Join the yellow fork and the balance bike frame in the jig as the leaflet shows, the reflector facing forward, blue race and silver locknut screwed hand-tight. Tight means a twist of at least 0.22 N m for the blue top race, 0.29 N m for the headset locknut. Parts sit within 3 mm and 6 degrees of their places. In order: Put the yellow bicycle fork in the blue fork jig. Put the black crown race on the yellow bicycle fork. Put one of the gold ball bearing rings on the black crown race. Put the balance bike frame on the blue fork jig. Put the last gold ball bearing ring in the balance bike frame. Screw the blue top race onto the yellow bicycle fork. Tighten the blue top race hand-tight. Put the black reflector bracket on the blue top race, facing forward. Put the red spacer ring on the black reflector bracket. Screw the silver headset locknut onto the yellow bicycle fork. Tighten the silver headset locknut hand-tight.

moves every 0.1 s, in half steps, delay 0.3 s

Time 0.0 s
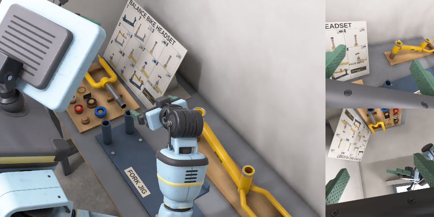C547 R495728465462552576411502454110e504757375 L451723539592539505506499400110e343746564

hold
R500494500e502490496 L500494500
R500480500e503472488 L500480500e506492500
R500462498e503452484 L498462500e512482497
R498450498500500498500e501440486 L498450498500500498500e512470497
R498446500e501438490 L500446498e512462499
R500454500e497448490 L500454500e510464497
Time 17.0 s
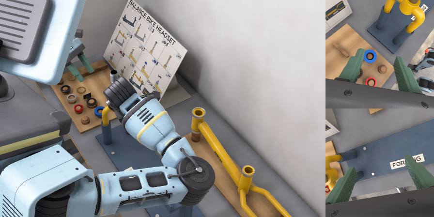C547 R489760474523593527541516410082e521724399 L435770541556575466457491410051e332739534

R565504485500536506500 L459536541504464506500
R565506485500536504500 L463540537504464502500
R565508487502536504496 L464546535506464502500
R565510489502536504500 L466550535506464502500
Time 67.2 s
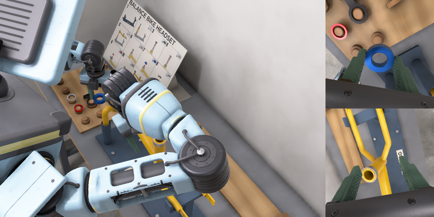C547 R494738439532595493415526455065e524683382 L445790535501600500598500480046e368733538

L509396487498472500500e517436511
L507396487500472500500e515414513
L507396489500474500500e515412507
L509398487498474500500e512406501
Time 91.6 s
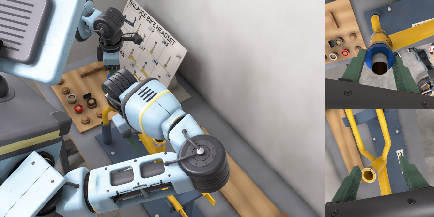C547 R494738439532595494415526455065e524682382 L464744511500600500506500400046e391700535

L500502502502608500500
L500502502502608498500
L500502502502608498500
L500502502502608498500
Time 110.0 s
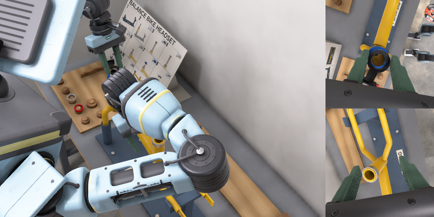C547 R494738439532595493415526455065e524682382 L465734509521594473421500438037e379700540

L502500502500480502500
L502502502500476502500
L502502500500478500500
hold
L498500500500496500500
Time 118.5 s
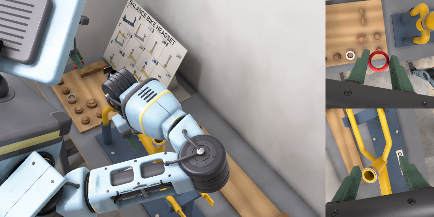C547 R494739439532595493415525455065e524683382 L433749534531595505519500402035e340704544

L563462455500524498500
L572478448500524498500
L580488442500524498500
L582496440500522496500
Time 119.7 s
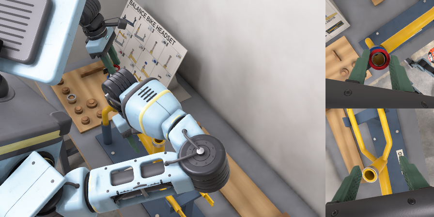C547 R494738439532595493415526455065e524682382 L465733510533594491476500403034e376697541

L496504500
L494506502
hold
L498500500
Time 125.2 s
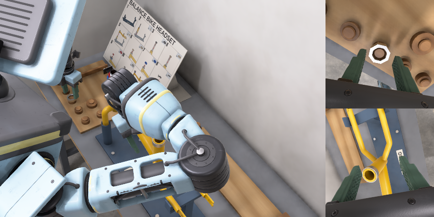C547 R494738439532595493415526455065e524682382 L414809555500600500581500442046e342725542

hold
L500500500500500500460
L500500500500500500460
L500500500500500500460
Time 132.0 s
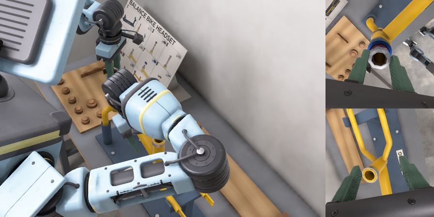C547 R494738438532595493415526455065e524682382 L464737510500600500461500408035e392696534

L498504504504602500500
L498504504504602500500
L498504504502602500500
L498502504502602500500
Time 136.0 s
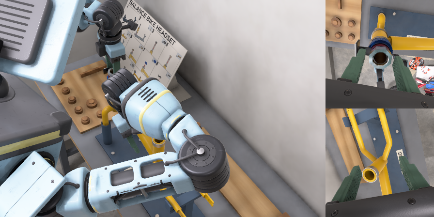C547 R494738439532595493415526455065e524682382 L464737511499600500553500415047e390690534

L500500498498400500500
L500500498498398500500
L500500500500398500500e500482496
L500500500500406500460
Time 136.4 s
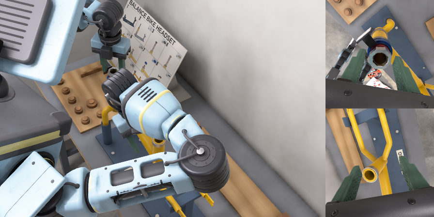C547 R494738439532595493415526455065e524682382 L464737511500600500597500477047e390688534

L500498500500440500460
L500502500498482500460
L500500500500536500490
L500500500500582500490
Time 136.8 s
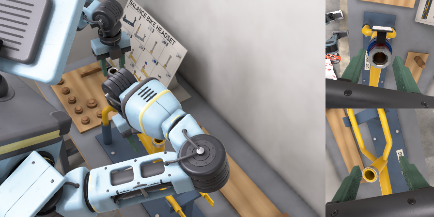C547 R494738439532595494415526455065e524682382 L464737511500600501586500550042e389685533

L500500500500600500490
L500500500502602500500
L500500500502604500500
L500500500502604500500
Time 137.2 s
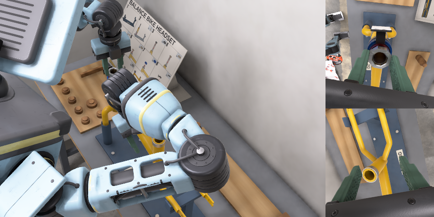C547 R494738439532595493415526455065e524682382 L464737511500600500595500531035e390686533

L500500500502602500500
L500500500502602500500
L498500500502604500500e502502500
L498500500502604500500
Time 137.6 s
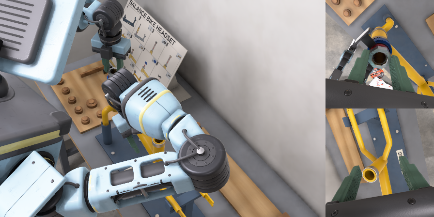C547 R494738439532595493415526455065e524682382 L464737511500600500589500454035e390689534

L498500500502602500500
L498500500502602500500
L498500502502604500500
L500502502502604500500
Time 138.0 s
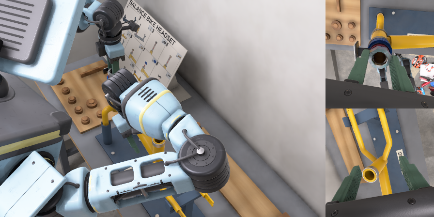C547 R494738439532595493415526455065e524682382 L464737511500600500530500405035e390690534

L500502502502602500500
L498502502502602500500
L498502502502604500500e500498500
L498502502504604498500
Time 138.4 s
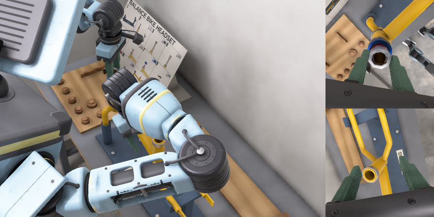C547 R494738439532595494415526455065e524682382 L464737511499600499453499411035e391693534

L498502502504602498500
L500502502502602500500
L500502502502602500500
L500502502502604500500
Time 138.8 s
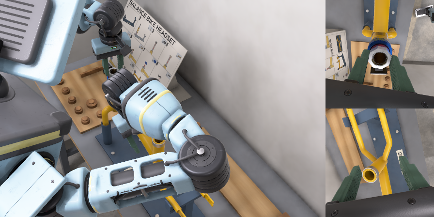C547 R494738439532595493415525455065e524682382 L464737511499600499408499461035e391693534

L500502502502604500500
L500502502502602500500
L500502502502602500500
L500502502502602498500
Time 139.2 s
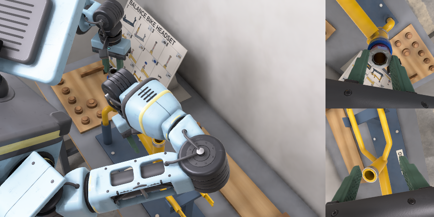C547 R494738439532595494415526455065e524682382 L464737511499600500407499538035e391695534

L500502502502602498500e494498502
L500502502502596500500
L500502502502560500500
hold
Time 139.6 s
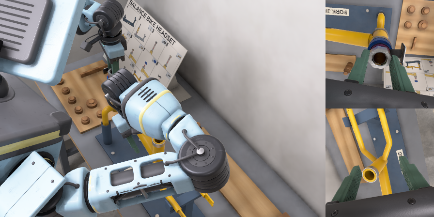C547 R494738439532595494415526455065e524682382 L464737511500600500462500592035e391697534

hold
L500502502502500500500
L500500502502500500515
L500500502502496500512
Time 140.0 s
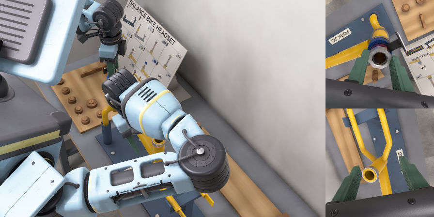C547 R494738439532595494415526455065e524682382 L464737511500600500516500599035e391696534

L500500500502488500500
L500500500500454500500
L500500500500418500500
L500500500500400500500
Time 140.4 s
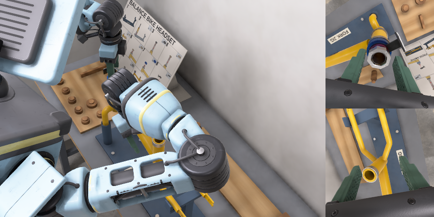C547 R494738439532595493415526455065e524682382 L464737511500600500514500599047e391696534

L500498498498398500500
L500498498498400500500
L500500500500400500500
L500500500500398500500
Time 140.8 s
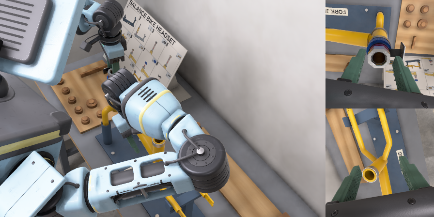C547 R494738439532595493415526455065e524682382 L464737511500600501463499593047e391696534

L500500500500400498500e498490500
L500500500498400498500
L500500500498398500500
L500500500498398500500
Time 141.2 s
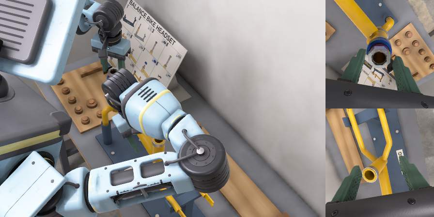C547 R494738439532595493415526455065e524682382 L464737511499600501405499531047e391695534

L500500500500400500500
L500500500500400500500
L500500500498398500500
L500500500498398500500e496490500
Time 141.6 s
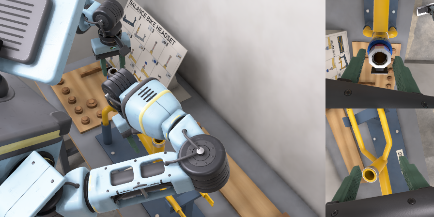C547 R494738439532595493415526455065e524682382 L464737511500600500410500456047e391694534

L500500500500400500500
L500500500500400500500
L500500500498400500500
L500500500498398500500
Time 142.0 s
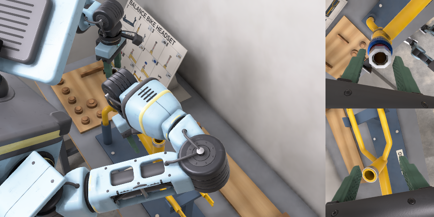C547 R494738439532595493415526455065e524682382 L464737511499600500458500409047e391692534

L500500500500398500500
L500500500500400500500e498484498
L500500500500400500500
L500500500498398500500
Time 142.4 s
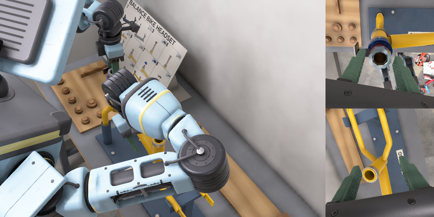C547 R494738439532595493415526455065e524682382 L464737511500600500543500410047e390691534

L500500500498398500500
L500498500500400500500
L500500500500400500500
L500500500498398500500
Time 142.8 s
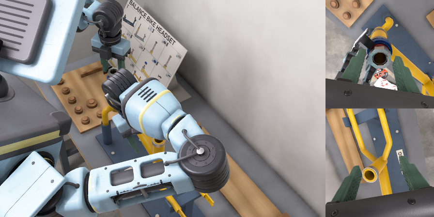C547 R494738439532595493415526455065e524682382 L464737511500600500590500457047e390689534

L500500500498406500460
L500500500500438500460
L500500500500482500460
L500500500500538500500
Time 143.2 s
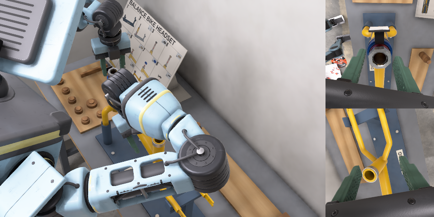C547 R494738439532595493415526455065e524682382 L464737511500600500591500541047e390687534

L500500500500582500500
L500500500500600500500e502502500
L500500500502602500500
L500500500502602500500
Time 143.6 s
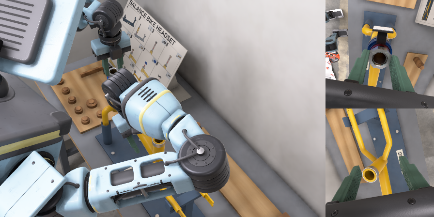C547 R494738439532595493415526455065e524682382 L464737511500600500589500546035e390687534

L500500500502602500500
L498500500502602500500
L498500500502602500500
L498500500502602500500
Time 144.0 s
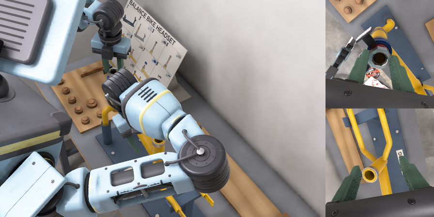C547 R494738439532595493415526455065e524682382 L464737511500600500592500461035e390688534

L498500500502604500500
L498500500502604500500
L498500502502602500500
L498500502502602500500e500500500
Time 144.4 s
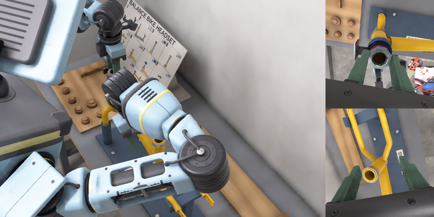C547 R494738439532595493415526455065e524682382 L464737511499600500547500412035e390691534

L498500502502602500500
L498500502502602500500
L498500502502602500500
L498500502502604498500
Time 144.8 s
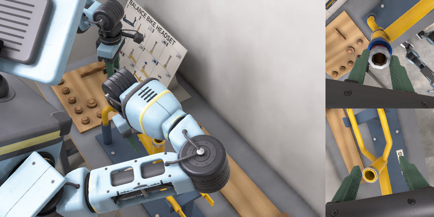C547 R494738439532595493415526455065e524682382 L464737511499600500470499404035e391692534

L498500502502602498500
L498500502502602498500
L500500502502602498500
L500500502502602498500e498498500
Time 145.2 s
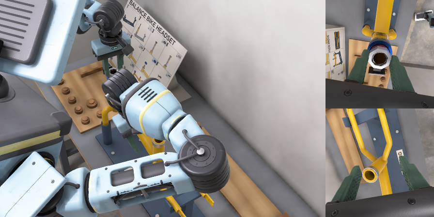C547 R494738439532595493415526455065e524682382 L464737510499600499407499463035e391694534

L498500502502602498500
L500500502502604498500
L500500502502604498500
L500500502502602498500
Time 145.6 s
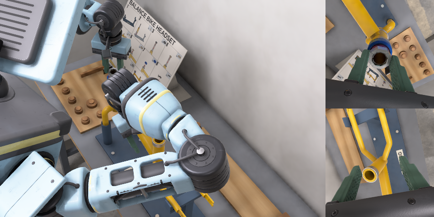C547 R494738439532595494415526455065e524682382 L464737510499600500408499539035e391695534

L500502502502602500500
L500502502502602500500
L500502502502594500500
L500502502502558500500
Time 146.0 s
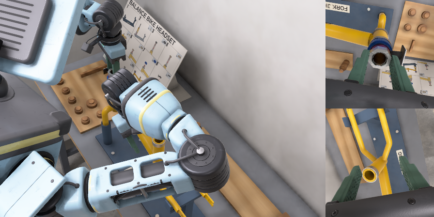C547 R494738439532595493415526455065e524682382 L464737511500600500454500589035e391696534

L500500502502520500500
hold
hold
L500500502502498500514
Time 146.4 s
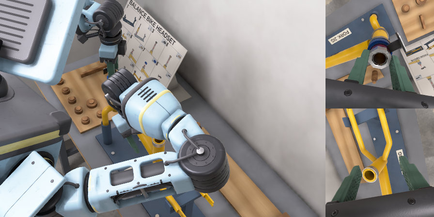C547 R494738439532595494415526455065e524682382 L464737511500600500517500599035e391697534

L500500502502488500512
L500500500500452500500
L500500498500416500500e498490500
L500500500500402500500
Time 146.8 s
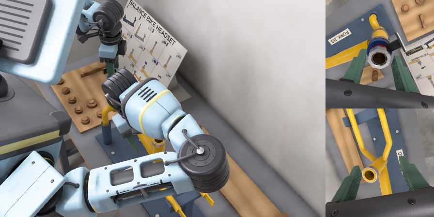C547 R494738439532595493415526455065e524682382 L464737511500600500515500599049e391697534

L500500500500400500500
L500500500500398500500
L500500500500398500500
L500500500498400498500
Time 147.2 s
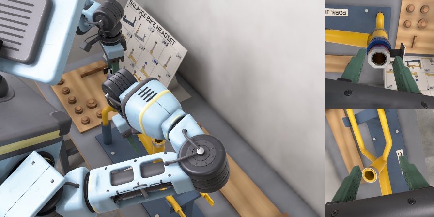C547 R494738439532595493415526455065e524682382 L464737511500600500455499589047e391696534

L500500500498400498500
L500500500500398500500
L500498500500398500500e502486498
L500498500498400500500
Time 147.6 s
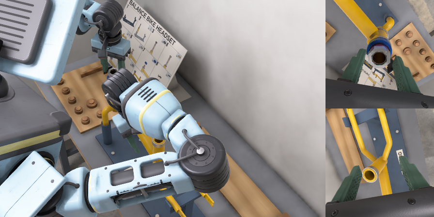C547 R494738439532595493415526455065e524682382 L464737511500600500405500532047e391695534

L500500500498400500500
L500502500500398500500
L500500498500400500500
L500500498498400500500
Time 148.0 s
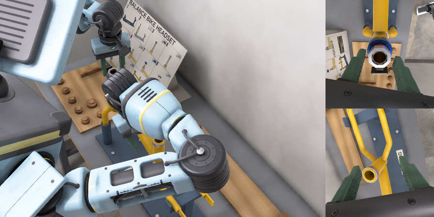C547 R494738439532595493415526455065e524682382 L464737511499600500410500456047e391693534

L500500500498398500500
L500500502500398500500
L500500500500400500500e500486498
L500500498498400500500
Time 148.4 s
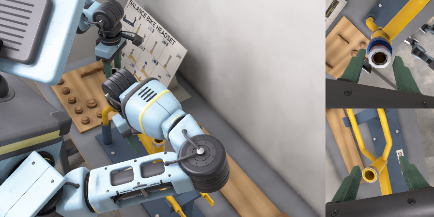C547 R494738439532595493415526455065e524682382 L464737511499600500467500406047e391693534

L500500500500398500500
L500500500500398500500
L500500500500400500500
L500500500498400500500
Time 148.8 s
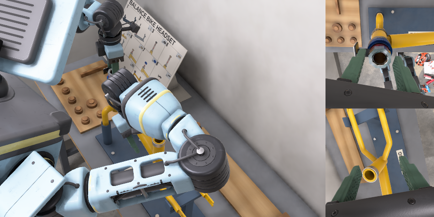C547 R494738439532595493415526455065e524682382 L464737511499600500542500409047e390691534

L500500500498398500500
L500500500500398500500
L500500500500400500500e496484498
L500500500498400500500
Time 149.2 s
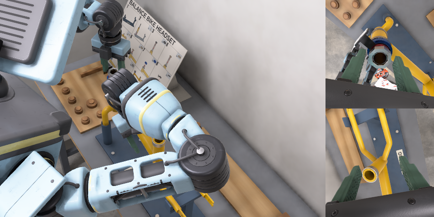C547 R494738439532595493415526455065e524682382 L464737511500600500594500465047e390689534

L500500500498406500460
L500500502500438500460
L500498500500482500460
L500500500500536500490
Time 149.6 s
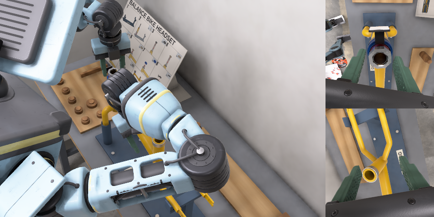C547 R494738439532595493415526455065e524682382 L464737511500600500592500540047e390687534

L500500500500582500490
L500500500502600500490
L500500500502602500490
L500500498502602500500
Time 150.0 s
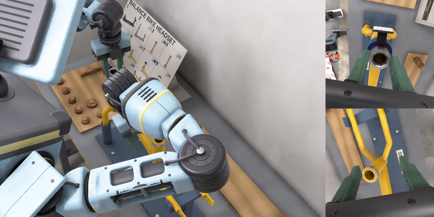C547 R494738439532595493415526455065e524682382 L464737511500600500593500537035e390686534

L500500498502602500500
L498500500502602500500
L498500500502602500500e502502500
L498500500502604500500
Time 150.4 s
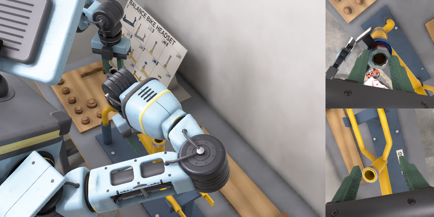C547 R494738439532595493415526455065e524682382 L464737511500600500595500470035e390689534

L498500500502604500500
L498500500502602500500
L498500500502602500500
L498500502502602500500
